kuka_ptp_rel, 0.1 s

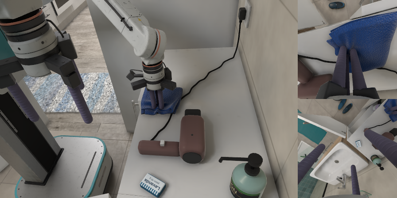R joints 152 51 38 98 -22 -108 64, 565 -348 285, 0 0 -100, 0 100 0, 116. L joints 115 -12 31 60 -7 -70 58, 687 -69 24, 0 -1 -100, 1 100 -1, 15. Torso joints 705. Camera 818 -636 563, -21 73 -65, 98 16 -13

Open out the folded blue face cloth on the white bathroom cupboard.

L: PTP_REL {A1 0.08, A2 0.06, A3 0.00, A4 0.12, A5 0.00, A6 0.03, A7 -0.02}
L: GRIP(12.1)
